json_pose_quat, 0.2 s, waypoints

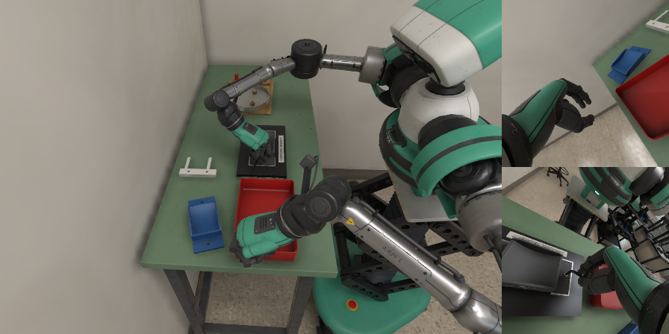R 479 -42 74, -6 1 -100, -96 28 6, 0, tips 15 39 124, 25 54 125, 6 53 125, -10 43 56, -22 41 51. L 464 333 168, 0 1 -100, -100 1 0, 21, tips 15 -29 124, 24 -65 125, 6 -64 125, -10 -40 66, -22 -39 60. Base. Camera 448 622 695, 6 -70 -71, -100 -7 -2
{"right": {"position": [0.479, -0.042, 0.074], "rotation": [0.023, 0.599, -0.800, -0.023], "gripper": 0.000, "thumb": [0.015, 0.039, 0.124], "index": [0.025, 0.054, 0.125], "middle": [0.006, 0.053, 0.125], "ring": [-0.010, 0.043, 0.056], "little": [-0.022, 0.041, 0.051]}, "left": {"position": [0.464, 0.333, 0.168], "rotation": [0.001, -0.704, 0.710, 0.003], "gripper": 0.021, "thumb": [0.015, -0.029, 0.124], "index": [0.024, -0.065, 0.125], "middle": [0.006, -0.064, 0.125], "ring": [-0.010, -0.040, 0.066], "little": [-0.022, -0.039, 0.060]}, "base": [0.000, 0.000, 0.000]}

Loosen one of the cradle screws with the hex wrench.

{"right": {"position": [0.477, -0.043, 0.075], "rotation": [0.028, 0.637, -0.770, -0.019], "thumb": [0.018, 0.054, 0.118], "index": [0.022, 0.046, 0.123], "middle": [0.006, 0.046, 0.121], "little": [-0.021, 0.041, 0.052]}, "left": {"position": [0.464, 0.332, 0.169], "rotation": [0.000, -0.707, 0.707, 0.000], "index": [0.024, -0.064, 0.125], "middle": [0.006, -0.065, 0.125]}}
